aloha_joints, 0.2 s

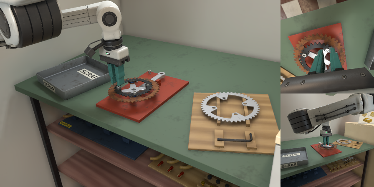R joints -94 74 96 122 -73 -94 -40, 621 175 94, 0 0 -100, -20 98 0, 20. Torso joints 524. Base. Camera 131 -680 575, 49 72 -48, 80 -60 -9
[-1.634, 1.286, 1.673, 2.124, -1.276, -1.634, -0.697, 0.21, 0.524, 0.000, 0.000, 0.000]

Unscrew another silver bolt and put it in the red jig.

[-1.636, 1.278, 1.686, 2.118, -1.263, -1.626, -0.692, 0.21, 0.523, 0.000, 0.000, 0.000]
